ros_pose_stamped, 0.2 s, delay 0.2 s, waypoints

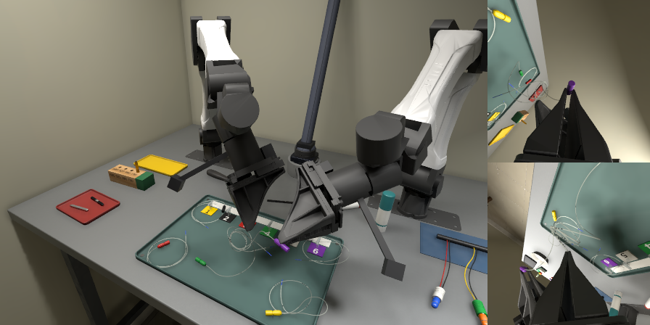R 420 33 109, 20 56 -80, -67 -52 -53, 1. L 450 116 136, 60 -73 -33, 47 0 88, 7. Camera 751 217 422, -77 -44 -46, -49 87 -1
right_pose: {position: {x: 0.4199, y: 0.0332, z: 0.1086}, orientation: {x: -0.873, y: 0.374, z: 0.020, w: 0.314}}
right_gripper: {position: 0.0006}
left_pose: {position: {x: 0.4497, y: 0.1159, z: 0.1356}, orientation: {x: 0.702, y: 0.412, z: 0.093, w: 0.573}}
left_gripper: {position: 0.0068}

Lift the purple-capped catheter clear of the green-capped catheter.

right_pose: {position: {x: 0.4189, y: 0.0147, z: 0.1025}, orientation: {x: -0.872, y: 0.370, z: 0.020, w: 0.320}}
right_gripper: {position: 0.0002}
left_pose: {position: {x: 0.4754, y: 0.0927, z: 0.0915}, orientation: {x: 0.734, y: 0.509, z: -0.061, w: 0.445}}
left_gripper: {position: 0.0032}
